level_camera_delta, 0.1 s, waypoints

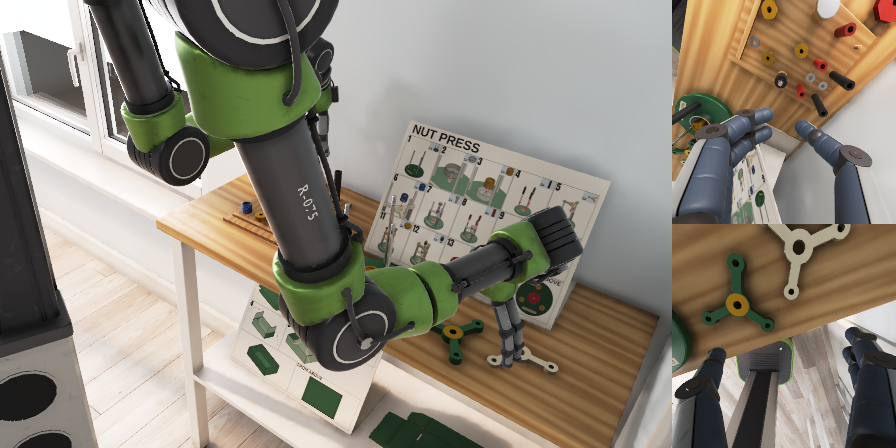R 277 671 734, 0 100 0, 63 0 -78, 126, tips 0 -75 146, 12 74 147, -12 74 147. L 7 576 1193, 12 99 -4, 13 3 99, 24, tips 0 21 146, 12 -20 146, -12 -20 146. Base. Camera 770, 4 55 84, 100 -7 0

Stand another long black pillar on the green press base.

R500500499i500500500 L493533588503478512501t500500500i500499500m500500500
